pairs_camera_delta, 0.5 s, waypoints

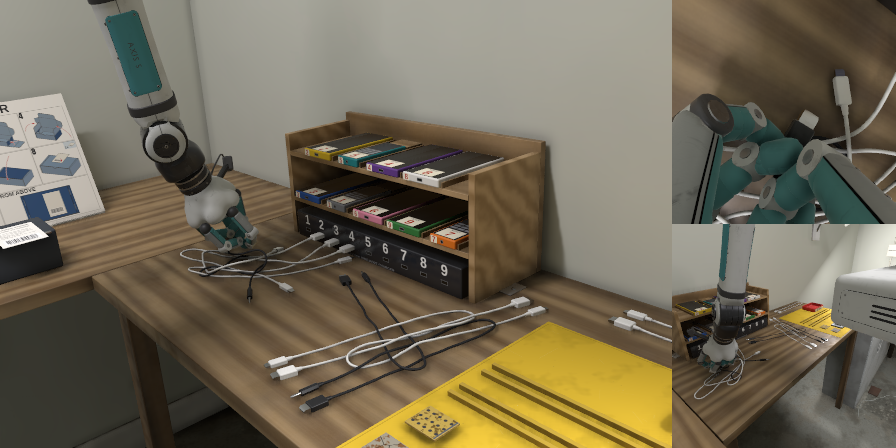R -174 40 1201, 41 71 57, 31 48 -82, 14, tips 0 -14 132, -21 7 91, 10 14 131, 13 0 116, 11 -10 115. Base. Camera 459, -7 -94 -34

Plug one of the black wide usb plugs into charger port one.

position x=+24 y=+3 z=-7 rotation rx=+0.1 ry=-4.9 rz=-2.0 grip=-13 thumb thumb_x=+0 thumb_y=+4 thumb_z=-4 index index_x=+1 index_y=+0 index_z=+3 middle middle_x=-3 middle_y=-6 middle_z=-6 ring ring_x=-1 ring_y=-6 ring_z=-5 little little_x=+2 little_y=+6 little_z=-5 | base forward=+0 left=+0 turn_left=+0.0
